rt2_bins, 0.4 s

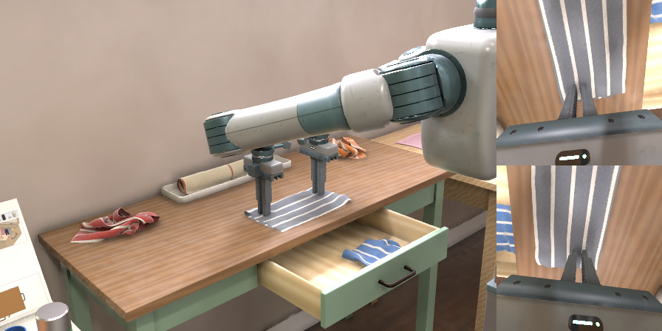R 644 -100 879, 0 0 -100, 100 -1 0, 12. L 648 130 880, 0 0 -100, -100 1 0, 12. Base. Camera -589 1182 1622, 73 -59 -34, -64 -77 -4

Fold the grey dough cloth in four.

0 128 128 126 128 128 128 232 128 128 126 128 128 128 232 128 128 128
